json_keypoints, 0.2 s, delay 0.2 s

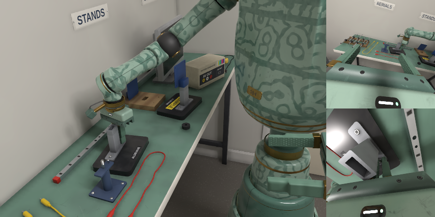R 496 -234 35, 0 0 -100, 48 -88 0, 10. L 343 292 257, 74 -67 -12, -67 -74 -2, 110. Base. Camera 645 570 567, -32 -82 -47, -92 39 -7
{"right": {"points": [496.5, -234.1, 155.1, 489.3, -221.2, 35.1, 503.3, -247.1, 35.1]}, "left": {"points": [255.0, 371.8, 271.2, 299.7, 243.8, 255.3, 387.1, 340.1, 257.8]}, "base": [0.0, 0.0, 0.000]}

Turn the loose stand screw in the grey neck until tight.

{"right": {"points": [496.0, -233.6, 155.7, 483.7, -215.1, 35.7, 508.7, -251.9, 35.7]}, "left": {"points": [255.0, 371.9, 271.1, 299.8, 244.0, 255.3, 387.1, 340.2, 257.8]}}
